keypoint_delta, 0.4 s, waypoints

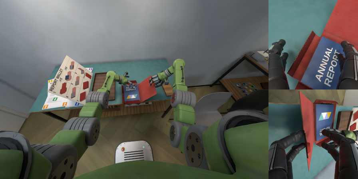R 167 635 499, -61 79 -7, -78 -61 -8, 40, tips 19 -28 146, 18 28 147, -18 28 147, -18 -28 147. L -37 728 599, 62 71 34, 52 -5 -85, 126, tips 18 74 147, 18 -74 146, -18 -74 146, -18 74 147. Base. Head -5 55. Camera 780, 0 82 57, 100 0 0

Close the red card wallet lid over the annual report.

R500500499496496501504502501t499501500i500500500m500500500r500500500 L507513473493513515490487513t500500500i500500500m500500500r500501500 B500500500 E500500
